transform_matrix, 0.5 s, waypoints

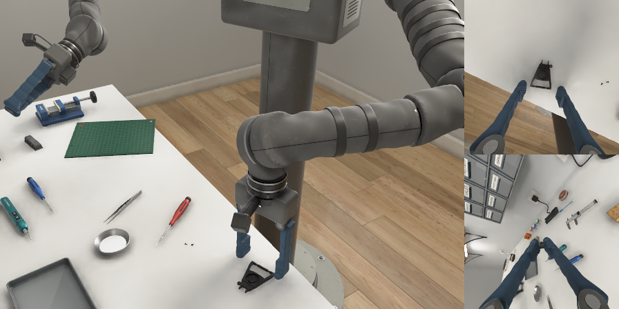R 583 -364 937, 93 3 -36, -27 -60 -75, 9. L 539 232 779, 0 0 -100, -8 -100 0, 68. Camera 1062 500 1385, -70 -45 -55, -54 84 1
right matrix: 0.243 -0.266 0.933 0.583 -0.796 -0.605 0.035 -0.364 0.555 -0.751 -0.359 0.937; gripper: 0.009
left matrix: 0.997 -0.077 0.003 0.539 -0.077 -0.997 0.000 0.232 0.003 0.000 -1.000 0.779; gripper: 0.068

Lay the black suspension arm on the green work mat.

right matrix: 0.266 -0.768 0.582 0.431 -0.745 -0.547 -0.381 -0.487 0.611 -0.333 -0.718 0.885; gripper: 0.005
left matrix: 0.997 -0.077 0.003 0.539 -0.077 -0.997 0.001 0.232 0.003 -0.001 -1.000 0.779
